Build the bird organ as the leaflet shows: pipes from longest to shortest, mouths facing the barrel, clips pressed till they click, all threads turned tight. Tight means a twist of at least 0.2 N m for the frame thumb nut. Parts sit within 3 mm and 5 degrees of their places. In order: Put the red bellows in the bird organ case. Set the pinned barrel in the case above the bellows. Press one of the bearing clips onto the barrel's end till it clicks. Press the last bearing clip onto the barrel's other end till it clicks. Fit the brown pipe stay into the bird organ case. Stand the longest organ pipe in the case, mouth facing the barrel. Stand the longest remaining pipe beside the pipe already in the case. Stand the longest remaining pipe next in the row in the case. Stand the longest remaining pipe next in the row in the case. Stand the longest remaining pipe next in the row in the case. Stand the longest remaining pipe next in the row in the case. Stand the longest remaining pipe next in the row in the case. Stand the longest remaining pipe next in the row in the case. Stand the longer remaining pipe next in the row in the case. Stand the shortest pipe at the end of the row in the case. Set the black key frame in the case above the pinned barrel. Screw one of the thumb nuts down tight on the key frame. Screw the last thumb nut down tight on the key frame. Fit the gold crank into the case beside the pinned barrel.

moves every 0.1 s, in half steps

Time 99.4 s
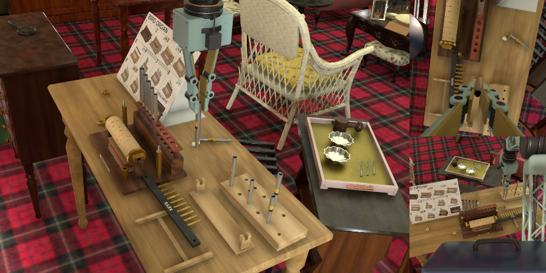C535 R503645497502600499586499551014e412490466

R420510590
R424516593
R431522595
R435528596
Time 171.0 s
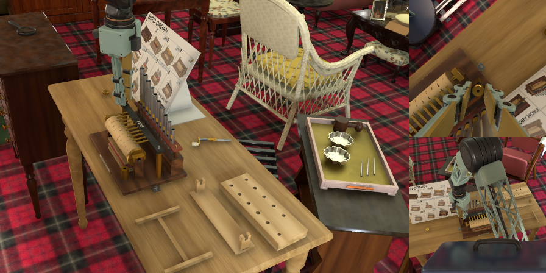C535 R445681560501600500524500597031e396500512

R500500500499418502500
R500500500499424502500
R502500501502454501500
R500500500500484500500
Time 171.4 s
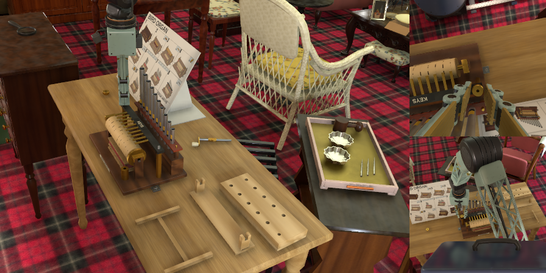C535 R445681560500600500481500598031e396500512

hold
hold
R500500500500500500488
hold
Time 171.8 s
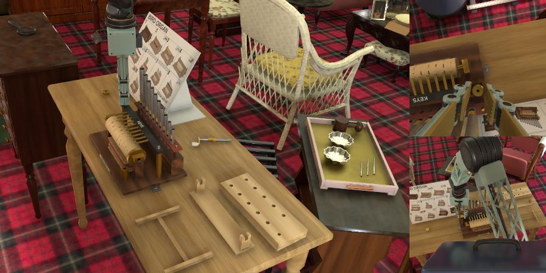C535 R445681560500600500480500598028e396500512

hold
hold
R498500499500508500500
R498500499500538500500
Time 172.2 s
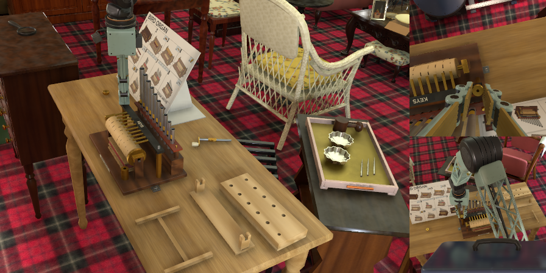C535 R445681560500600500485500599024e396500512

R498500499500568500500
R500500500500582500500
R500500500500582500500
R500500500500582500500
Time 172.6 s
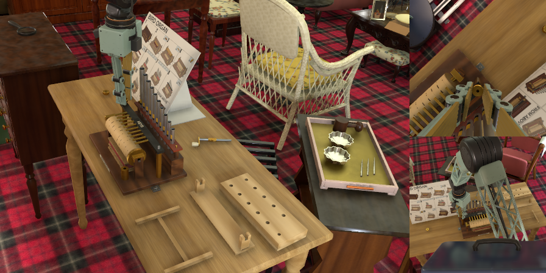C535 R445681560500600500541500591024e396500512

R500500500500584500500
R500500500500584500500
R500500500501582498500
R500500500501582498500
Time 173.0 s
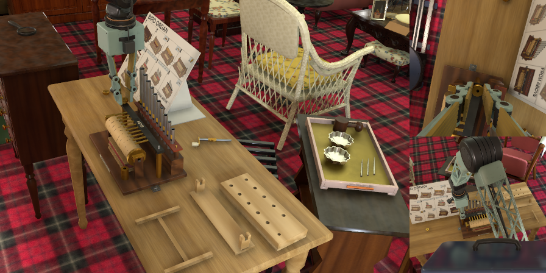C535 R445681560501600500586500551024e396500512

R500500500500582500500
R500500500502584501500
R500500500502584501500
R500500500500584500500
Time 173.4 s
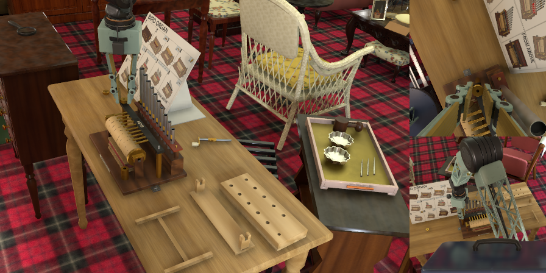C535 R445681560501600500600499493024e396500512

R500500500498584499500
R500500500500582500500
R500500500502582501500
R500500500500584500500
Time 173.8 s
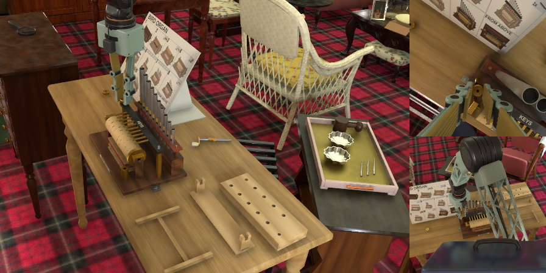C535 R445681560500600500578500438024e396500512

R500500500500584500500
R500500500500582500500
R501500498501582498500
R500500500500584500500
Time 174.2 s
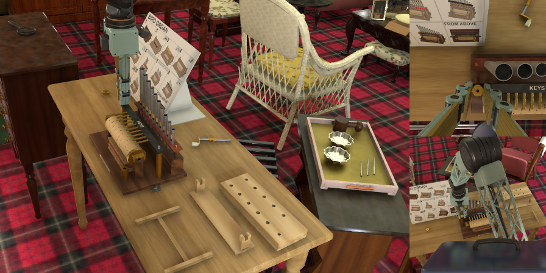C535 R445681560500600499529499404024e396500512

R500500500500586500500
R500500500500586500500
R501500498500586500500
R501500498500586500500
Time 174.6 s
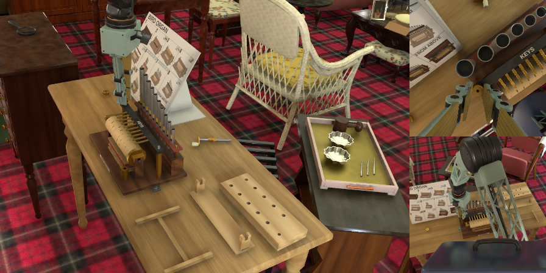C535 R445681560500600499468499405024e396500512

R501500498500586500500
R500500500500586500500
R500500500500586500500
R500500500500586500500
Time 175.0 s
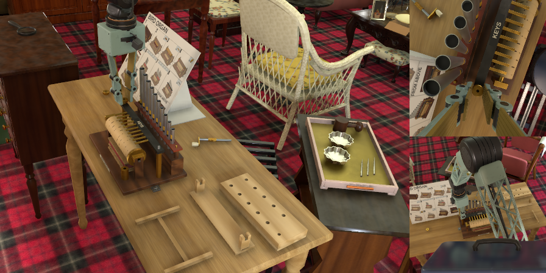C535 R445681560499600500418499442024e397500512

R501500498500586500500
R501500498500586500500
R501500498498586499500
R500500500498586499500
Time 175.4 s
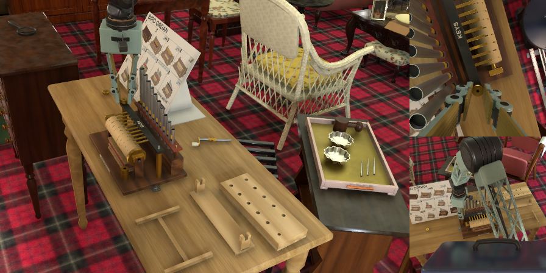C535 R445681560499600500400499501024e397500512

R500500500500586500500
R501500498501586498500
R501500498501574498510
R500500500500542500507
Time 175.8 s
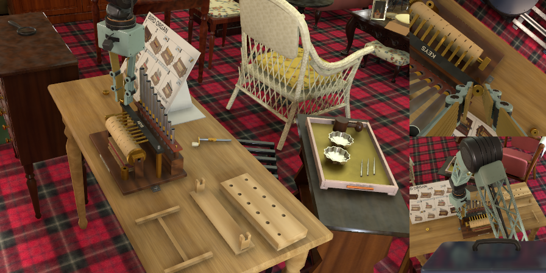C535 R445681560500600500416500554024e396500512

hold
hold
hold
hold
R500500500498486499500
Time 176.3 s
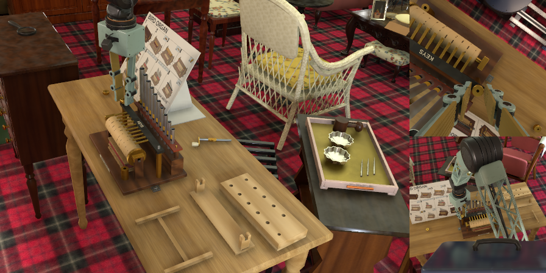C535 R445681560500600500417500556031e397500512

R500500500498454499500
R500500500500428500500
R500500500500416500500
R500500500500414500500
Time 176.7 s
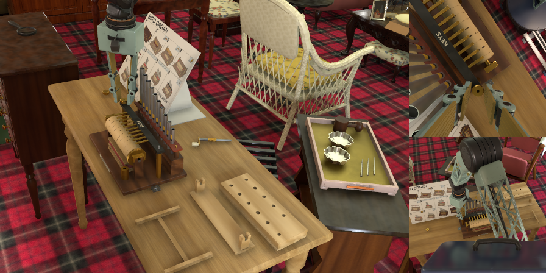C535 R445681560500600500401500515031e396500512

R500502500500412500500
R500500500499414502500
R500500500499414502500
R500500500500414500500
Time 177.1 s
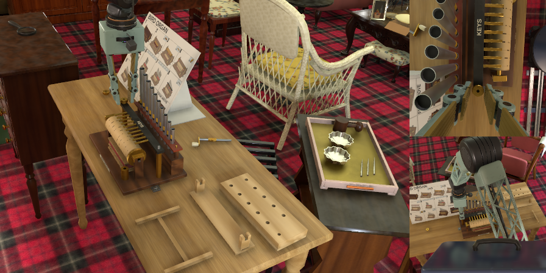C535 R445681560500600499412499453031e397500513

R498500499500414500500
R498500499500414500500
R500500500500414500500
R500500500500414500500
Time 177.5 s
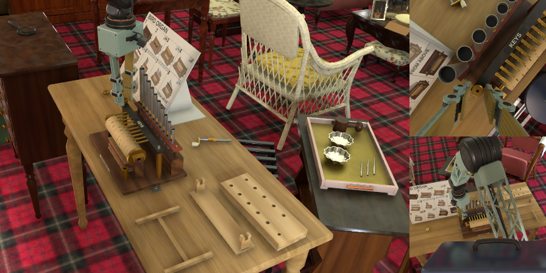C535 R445681560500600499456499410031e396500513

R500500500500414500500
R500500500500414500500
R500500500500414500500
R500500500500416500500
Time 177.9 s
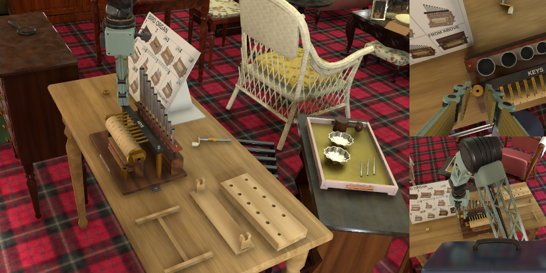C535 R445681560500600500517499401031e396500513

R500500500500416500500
R502500501500416500500
R502500501500416500500
R499500502500418500500
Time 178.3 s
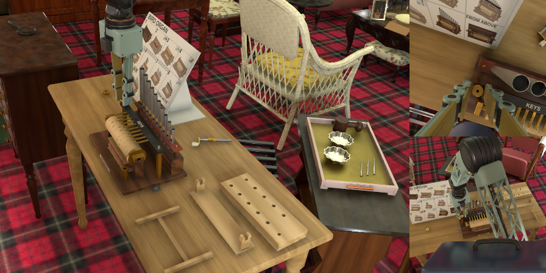C535 R445681560501600500570499429031e396500512

R500500500498418499500
R500500500498418499500
R500500500500416500500
R500500500500418500500
